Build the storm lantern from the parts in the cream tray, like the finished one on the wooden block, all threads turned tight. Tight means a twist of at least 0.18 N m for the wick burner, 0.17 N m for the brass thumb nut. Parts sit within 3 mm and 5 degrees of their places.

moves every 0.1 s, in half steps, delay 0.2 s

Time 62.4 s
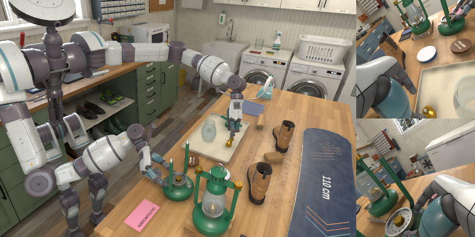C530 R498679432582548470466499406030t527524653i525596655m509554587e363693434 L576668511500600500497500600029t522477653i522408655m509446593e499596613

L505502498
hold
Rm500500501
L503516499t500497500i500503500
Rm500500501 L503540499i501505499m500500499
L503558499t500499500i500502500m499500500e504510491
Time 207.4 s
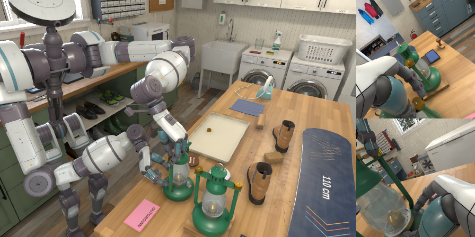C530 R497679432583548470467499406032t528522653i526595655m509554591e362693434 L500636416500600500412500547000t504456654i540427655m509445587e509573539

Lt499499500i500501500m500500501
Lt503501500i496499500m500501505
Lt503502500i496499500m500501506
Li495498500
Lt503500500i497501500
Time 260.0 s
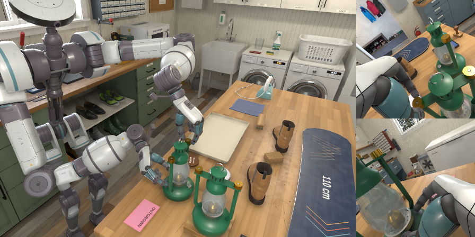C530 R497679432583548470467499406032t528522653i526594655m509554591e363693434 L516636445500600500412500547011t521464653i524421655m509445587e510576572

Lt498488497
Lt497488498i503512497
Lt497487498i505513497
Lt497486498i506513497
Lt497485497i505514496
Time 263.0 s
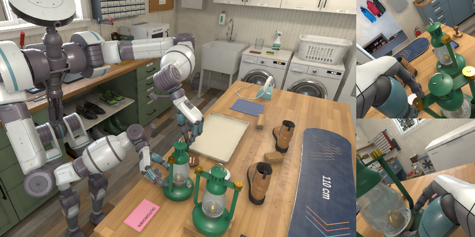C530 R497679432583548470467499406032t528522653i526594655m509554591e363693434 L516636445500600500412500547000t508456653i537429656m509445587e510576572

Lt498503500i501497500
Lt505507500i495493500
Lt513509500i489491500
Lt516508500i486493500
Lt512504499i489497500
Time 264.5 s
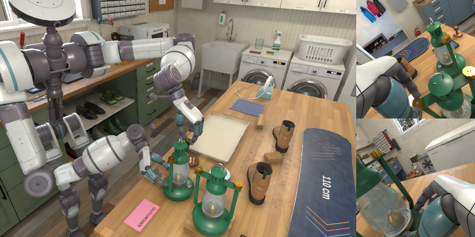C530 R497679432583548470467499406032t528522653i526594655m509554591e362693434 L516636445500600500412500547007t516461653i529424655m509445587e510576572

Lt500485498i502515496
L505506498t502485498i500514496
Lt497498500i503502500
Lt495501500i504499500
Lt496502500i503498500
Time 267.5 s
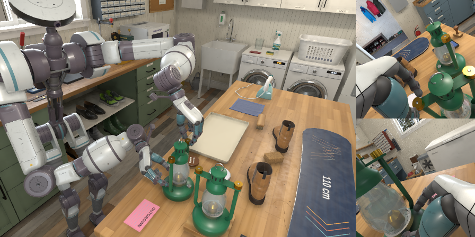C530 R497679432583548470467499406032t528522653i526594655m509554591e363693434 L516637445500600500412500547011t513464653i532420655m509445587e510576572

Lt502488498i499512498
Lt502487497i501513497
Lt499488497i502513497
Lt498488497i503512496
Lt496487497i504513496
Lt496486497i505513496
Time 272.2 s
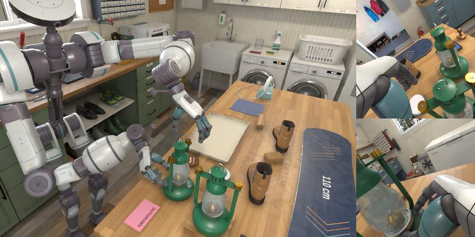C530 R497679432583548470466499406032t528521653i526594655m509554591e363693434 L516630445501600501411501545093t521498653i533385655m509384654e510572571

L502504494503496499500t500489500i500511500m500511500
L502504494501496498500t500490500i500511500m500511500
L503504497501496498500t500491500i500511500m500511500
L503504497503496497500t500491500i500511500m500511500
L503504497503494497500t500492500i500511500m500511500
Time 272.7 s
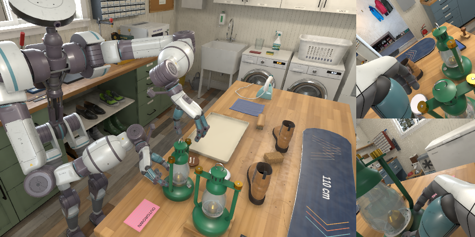C530 R497679432583548470466499406032t528521653i526594655m509554591e363693434 L516630445504600502409503541057t521480653i533403655m509403655e510572569

Lt500491500i500506500m500505500
L503504497501496498500t500498500i500505500m500505500
L503504497503496499500t500497500m500503500
L504506495503496499500t500501500m500501500
L504504495501496498500t501495499i500503499m500502499
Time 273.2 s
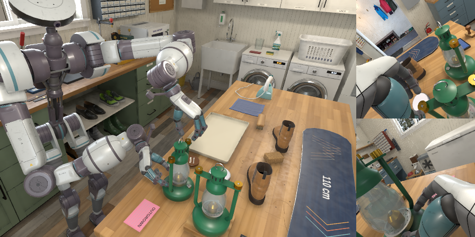C530 R497679432583548470466499406032t528521653i526594655m509554591e363693434 L516630445506600504407504537035t521470653i533415655m509415655e510571566

L503504497502494496500t500499500i500501500m500501500
L503504497t500498500i500501500
L502504494503496499500t500494499i500503499m500503499
L503504497503496499500t500499500i500499500m501500500
L503504497503496497500m500499500
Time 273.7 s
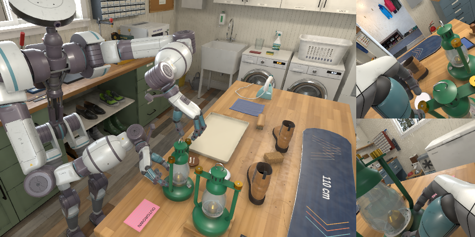C530 R497679432583548470466499406032t528521653i526594655m509554591e363693434 L516631445508600505406505534030t522468653i533418655m509417654e510571564

L503506497503496497500
L504506495503496499500
L504504495503494499500
L503504497
L503504497501496498500
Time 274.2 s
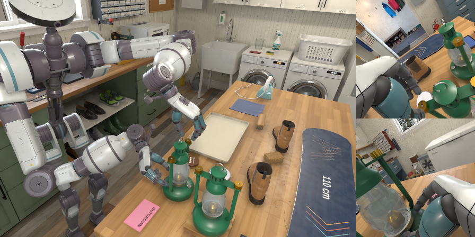C530 R497679432583548470466499406032t528521653i526594655m509554591e363693434 L515631445509599508405507530029t521467653i533417655m509416654e510570561

L503504497501496498500
L503504497503496499500
hold
hold
hold
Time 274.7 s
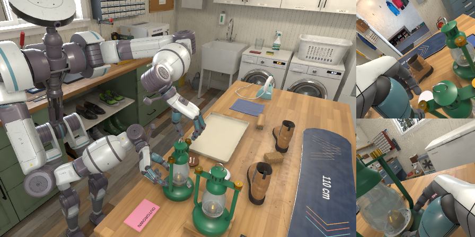C530 R497679432583548470466499406032t528521653i526594655m509554591e363693434 L515631445510599509404508527030t521467653i533417655m509416654e510570559

R503530497 L503510497
L503516497e500500500
R503532497 L503520497
L506518496
L506520496
L506518496
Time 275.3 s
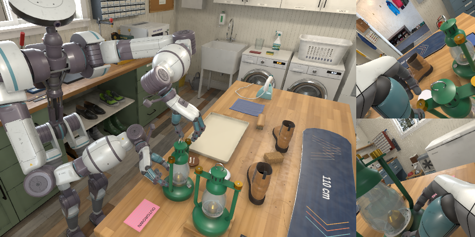C530 R497679432583548470466499406032t528521653i526594655m509554591e362693434 L515633445510599509404508526030t521467653i533417655m509416654e510570558

L503518497
L503518497
hold
hold
hold
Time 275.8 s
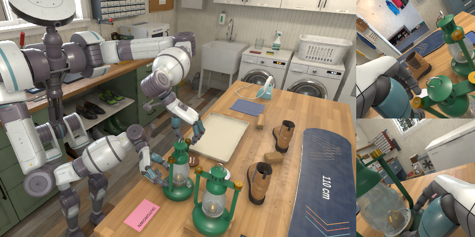C530 R497679432583547470467499406032t528521653i526594655m509554591e362693434 L515636445510599509404508526030t521467653i533417655m509416654e510572558

Lt500499500i500502500m500501500
Lt500496500i500505500m500504500
L505506498
Lt500496500i500505500m500505500
Lt500497500i500505500m500505500
Lt500497500i500501500m500505500
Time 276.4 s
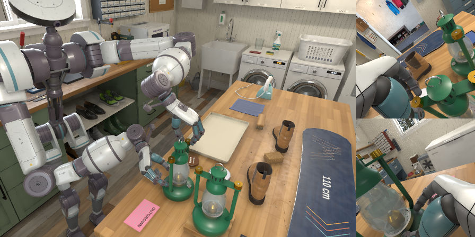C530 R497679432583547470467499406032t528521653i526594655m509554591e362693434 L515637445510599509404508526025t522465653i533420655m509419654e510572558

Lt500497500m500505500
Lt500496499i500505499m500503499
Lt501483495i499512497m500508496
Lt502475491i498516495m499512494
L504504495500502500500t503472489i497516494m499513493
L503504497500508500500t503474490m499512494
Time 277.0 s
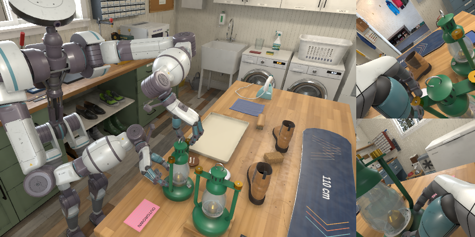C530 R497679432583547470467499406032t528521653i526594655m509554591e362693434 L515637445510599509404508526017t522461653i534423655m509424655e510572558

L503502497500514500500t503477491i497513495m500511495
L503502497500516500500t503474490i497516494m500512495
L505502498500516500500t503470488i497518493m500514494e499496522
L503504497499516502500t503467486i497520492m499515493
L503504497499518502500
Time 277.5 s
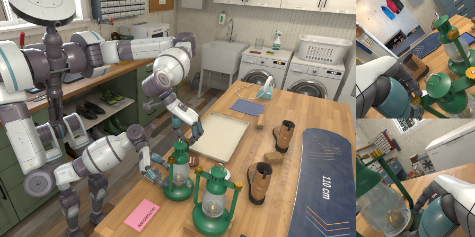C530 R497679432583547470467499406032t528522653i526594655m509554591e362693434 L515637445512599509406508534014t523459652i533424655m509425654e510573561

L503504497502518501500
L503504497502518501500
L504504495500518500500
L503504497499518502500
L503504497499516502500t499468486
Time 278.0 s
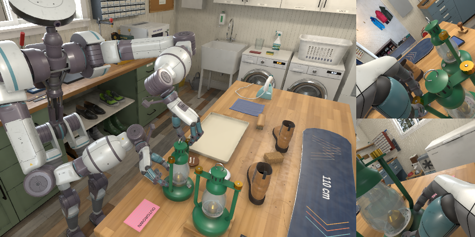C530 R497679432583547470466499406032t528522653i526594655m509554591e362693434 L515637445513599507412508548013t525458652i534424655m508426653e510573566

L504504495500516500500
hold
hold
L504504495499502502500
Lt497469487m500513494e498492504
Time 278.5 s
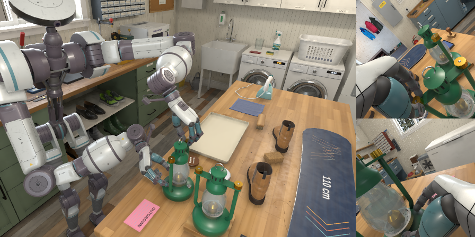C530 R497679432583547470466498406032t528522653i526594655m509554591e362693434 L515637445514599505419508559012t526458652i534424655m508427653e510574570

hold
hold
L504502495t497476491i497515495m500510496
Lt499492498i499505499m500503499
Lt500501500i500499500m500499500
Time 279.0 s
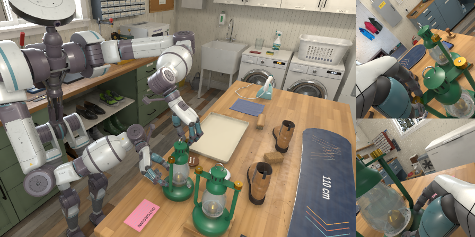C530 R497679432583547470466499406032t528522653i526594655m509554591e362693434 L515637445514599505420508559012t526458652i534424655m508427653e510573571

hold
Li500499500
L504498495t500500499m500499500
L504474495t500502500i500497500m500497500
L503444493t498506500i500495499m501493500
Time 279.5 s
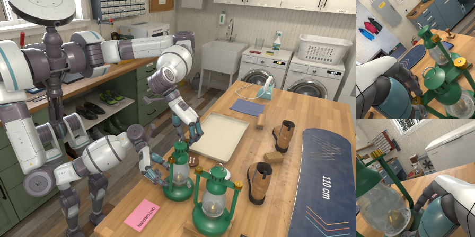C530 R497679432583547470466499406032t528522653i526594655m509554591e362693434 L515637445513599505420508559016t526460652i534422655m507425654e510573571

L495420481502494501500t497507501e495460476
L487410464502486501500t497505501e494446449
R502530496 L474418439502478501500t497502501m501498501e492444414
L465434420500472500500e487450385
L457458407501468498500e481458368
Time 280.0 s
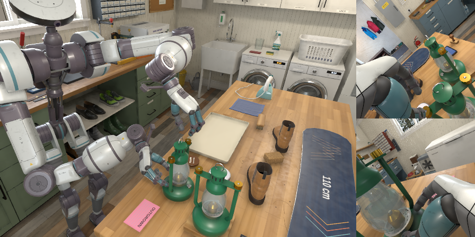C530 R497679432583547470466498406032t528522653i526595655m509554591e362693434 L513621442513599505417508556029t523467653i534417654m508418654e509566566

L456480405501468498500e476472363
L460528415502472501500e478498375
L472568433502478501500e484520401
L486590461501488498500e493532440
L496592483e502540470
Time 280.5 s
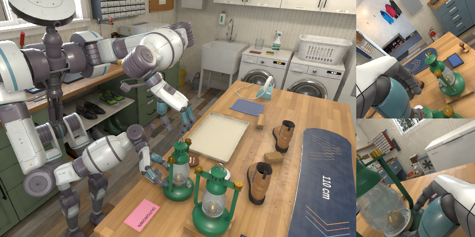C530 R497679432583547470466499406032t528521653i526594655m509554591e362693434 L502612420511599509406507532030t522467653i534417654m509417655e504557535

L502578494e505536489
L504568500e506534496
L503548497499500502500e503522497
L503540497
L503520497
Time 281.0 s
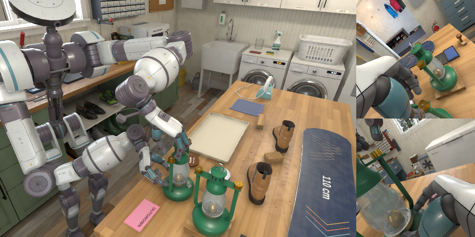C530 R497679432583548470466499406032t528522653i526594655m509554591e362693434 L500632416511599510404508527030t522467653i534417654m509417655e504566526

hold
hold
Lt500497500m500502500
Lt500494500i500504501m500506500
hold
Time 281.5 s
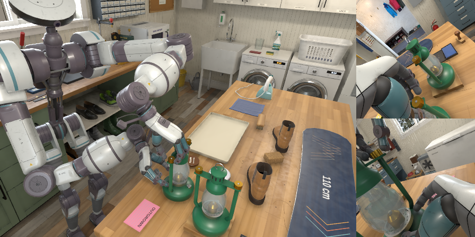C530 R497679432583548470466499406032t528521653i526594655m509554591e362693434 L499637416510599509404508527030t522467653i534417654m509417655e505568526

Lt500495500i500504500m500506500
Lt500495500i499506500m500501500
Lt500495500i500506500
Lt500499500i500501500m500502499
Lt501486495i499506497m499509496
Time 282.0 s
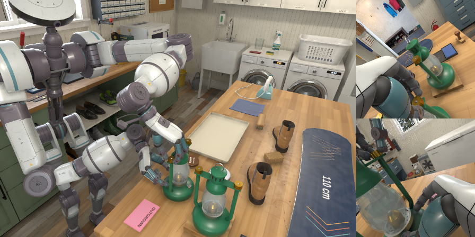C530 R497679432583548470466499406032t528521653i526594655m509554591e362693434 L499637416510599509404508527018t522460654i534422655m509422655e505568526

Lt502475490i498512495m499515494
Lt502473490i497513495
Li498514495m499514494
L504504495500506500500t503473490m499514494
L503504497500514500500i498514495
L505502498500518500500t503472489m500515494
L505502498500516500500t503471488i497514495
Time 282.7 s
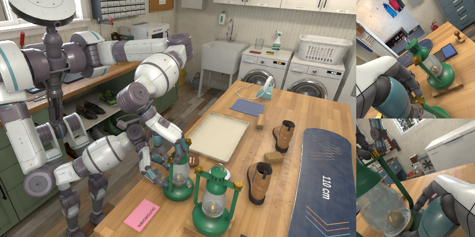C530 R497679432583547470466499406032t528521653i526594655m509554591e362693434 L499637415511599509404508528014t522458653i534423654m508424654e505569526

L503504497500516500500i497515495
L503504497499518502500t502467486i497517495m499516493
L503504497499518502500t501465485i496518494m498517492
L504504495499516502500i496519493
L504504495500516500500e504496517
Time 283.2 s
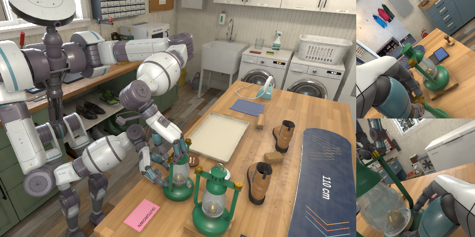C530 R497679432583547470466499406032t528522653i526594655m509554591e362693434 L499637416512599508410508542013t524457653i534423655m509425654e506569531

L503504497500518500500
L505504498500518500500
L506504496499516502500t499466485
L506504496499510502500
Lt497466484m501514493
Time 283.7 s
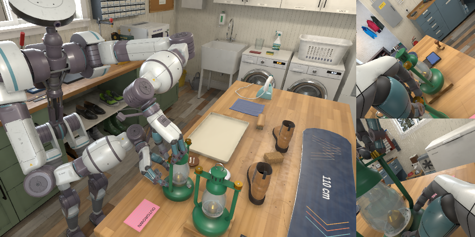C530 R497679432583547470466499406032t528522653i526594655m509554591e362693434 L499637416514599506417508556012t526457653i533423655m507427654e507569536

hold
hold
L504504495502508501500t496466485
L504504495502516501500
L503504497499520502500
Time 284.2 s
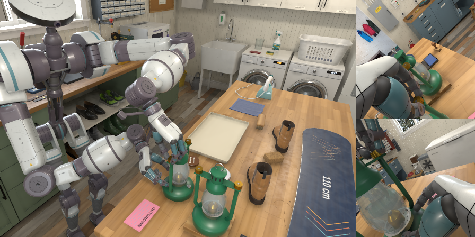C530 R497679432583547470466499406032t528522653i526594655m509554591e362693434 L499637416514599505420508559012t526457653i533423655m508427654e508569538

L503504497499520502500
Lt495466485
hold
L504504495500502500500
Lt494466485m500513494e499494502
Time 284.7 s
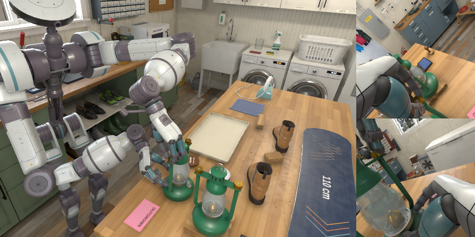C530 R497679432583548470466498406032t528522653i526594655m509554591e362693434 L500637416514599503428508569012t526457653i533423655m508427654e509570542

L504504495
hold
L504506495499502502500t493466485
L504506495499506502500
L504504495501512503500
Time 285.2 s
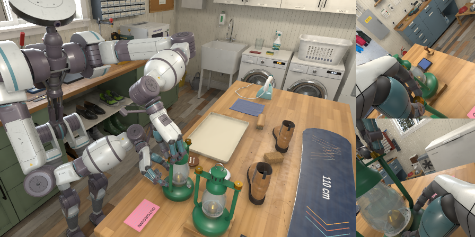C530 R497679432583547470466499406032t528522653i526594655m509554591e362693434 L500637416515599503428508569012t525457653i533423655m508427654e508569542

L504506495502516501500
L504506495500514500500
L502504494499510502500
hold
hold
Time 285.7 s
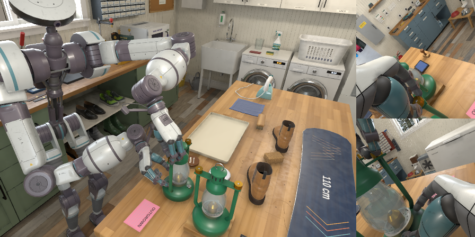C530 R497679432583547470466498406032t528522653i526595655m509554591e362693434 L500637416515599502435508575011t519457652i533422655m508428654e509570545

Rt493499500i497500500 Lt499474490i498515495m500509496
Rt493497500i496503500m500500501 Lt499491498i499505499m500503499
R503528497t493492500i496507500m500500502 L504504495t500501500i500499500m500499500
Rt493489500i495511499
Rt493489500i495511499 L504504495i500499500m500499500
